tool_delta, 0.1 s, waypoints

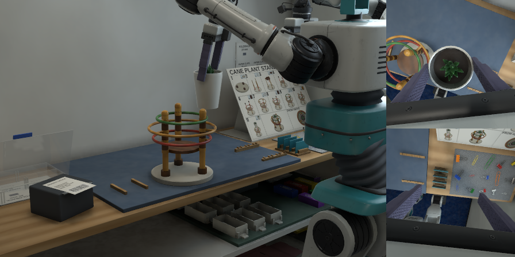R 378 248 1894, 0 100 0, 78 0 63, 128. L 47 254 1697, -19 98 8, 38 0 92, 93. Base. Camera 552, 0 25 97, 100 0 0

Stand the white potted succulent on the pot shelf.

R500500500500500500500 L505476483501500498490 B500500500
